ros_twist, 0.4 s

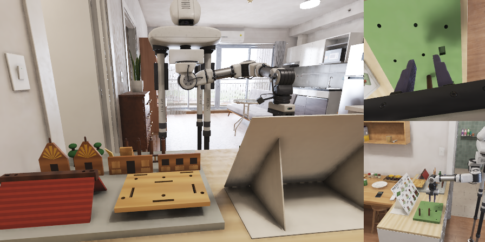R 620 347 121, 0 1 -100, -100 0 0, 32. Base. Camera 1323 -125 344, -97 8 -23, 9 100 -1

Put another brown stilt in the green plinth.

twist: {linear: {x: -0.021, y: -0.277, z: 0.000}, angular: {x: 0.00, y: 0.00, z: 0.00}}
gripper: {position: 0.032}
cmd_vel: {linear: {x: 0.000, y: 0.000}, angular: {z: 0.000}}
